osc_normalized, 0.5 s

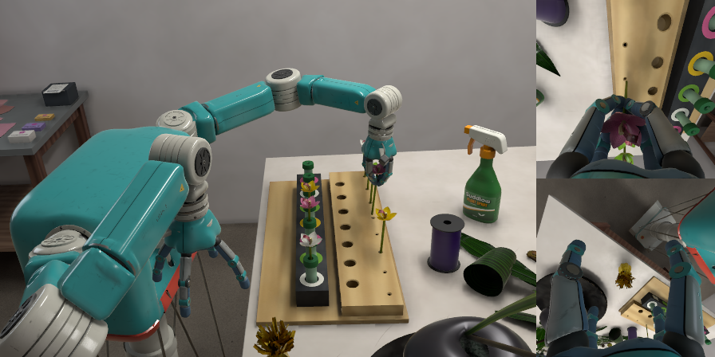R 271 -261 310, 0 0 -100, 0 100 0, 126, tips 0 -73 123, 72 0 123, 0 72 123, -72 0 123. L 527 353 161, -6 4 -100, -59 -81 0, 2, tips 0 4 124, 9 0 124, 0 -11 123, -10 0 123. Base. Camera 562 -931 869, -21 85 -47, 98 20 -7

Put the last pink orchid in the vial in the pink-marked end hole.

[0.000, 0.000, 0.000, 0.000, 0.000, 0.000, -1.00, 0.000, 0.000, 0.000, 0.000, 0.000, 0.000, 0.000, 0.000, 0.000, 0.000, 0.000, 0.000, -0.448, 0.306, 0.440, -0.015, -0.017, -0.003, 1.00, 0.000, -0.019, -0.014, -0.026, 0.000, -0.017, 0.000, 0.032, -0.016, 0.016, 0.000, -0.011, 0.000, 0.000, 0.000]
